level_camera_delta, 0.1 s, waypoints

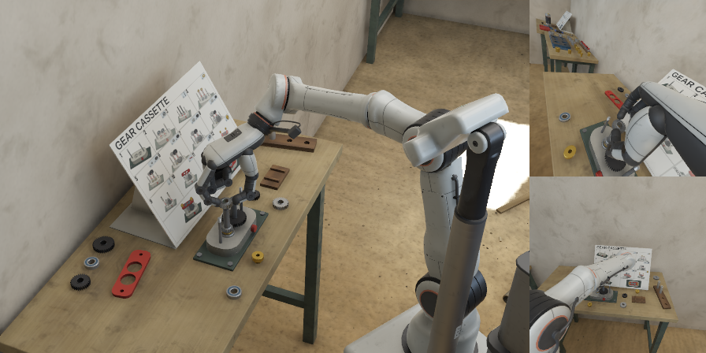R -98 1124 1323, -7 95 -30, -94 -17 -31, 14, tips 24 42 154, 24 90 157, 9 64 88, -15 62 79, -31 60 72. Base. Camera 1246, 0 62 79, 100 1 0

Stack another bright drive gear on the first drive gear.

R501503499500486503486t500507497i502491496m500500501r500499500l501499501 B500500500
